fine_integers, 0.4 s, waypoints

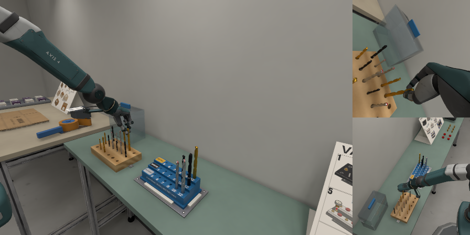R 571 -103 139, 10 -25 -96, 99 11 8, 0, tips 15 36 124, 16 56 126, 6 44 68. Base. Camera 15 -613 460, 85 40 -33, 44 -90 2
57085,-10285,13856,19429,21382,-1752,0,1481,3579,12442,1603,5568,12564,633,4411,6768,0,0,0

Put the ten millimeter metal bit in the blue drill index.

56802,-11766,18303,19776,21111,-1873,0,1605,4462,12153,1707,4755,12261,634,4413,6422,16,1,0
